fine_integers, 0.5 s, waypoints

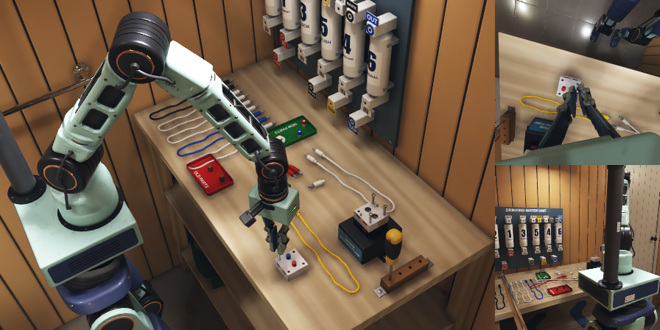R 371 -239 937, 0 0 -100, -50 87 0, 7. Base. Camera -32 -977 2037, 31 64 -70, 86 -50 -9
37054,-23941,93663,8127,-30331,-1,732,0,0,0

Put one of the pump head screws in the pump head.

37044,-23970,92013,8132,-30337,13,1952,-1,-16,-1
